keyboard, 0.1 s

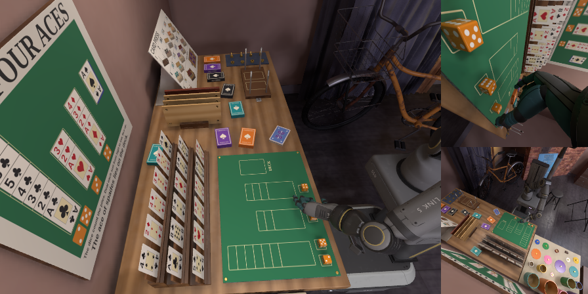R 239 649 323, 13 62 77, -99 0 16, 48, tips 13 -2 104, 13 81 106, 5 36 62. Base. Camera 1524, -3 77 64, 100 4 0

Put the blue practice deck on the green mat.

> a3 f1 w25 k4 e2 j1 x1
